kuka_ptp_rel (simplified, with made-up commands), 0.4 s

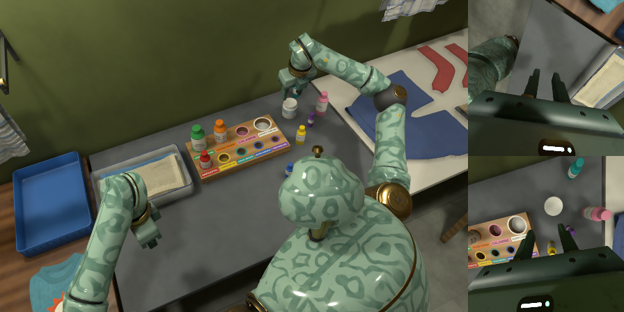R joints 142 54 -90 88 -134 132 1, 634 -358 151, 19 -7 -98, -29 -96 1, 46. L joints 154 58 -88 110 -120 151 83, 480 285 191, 1 0 -100, 100 -6 1, 25. Torso joints 58. Base. Camera 63 326 967, 48 -36 -80, -64 -77 -4

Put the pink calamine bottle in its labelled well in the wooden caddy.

R: PTP_REL {A1 2.00, A2 6.30, A3 -2.41, A4 0.96, A5 -2.82, A6 1.65, A7 0.10}
L: PTP_REL {A1 0.00, A2 -0.05, A3 0.02, A4 0.00, A5 0.01, A6 0.01, A7 0.04}
